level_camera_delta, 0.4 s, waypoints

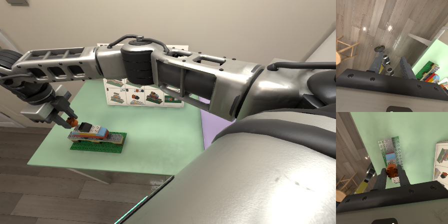R -343 368 241, 0 100 1, 8 0 100, 30. L -463 288 -126, 0 100 0, -15 0 99, 46. Base. Head -37 53. Camera 534, 0 80 61, 100 0 0

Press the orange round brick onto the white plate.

R500519500500499500490 L500500500 B500500500
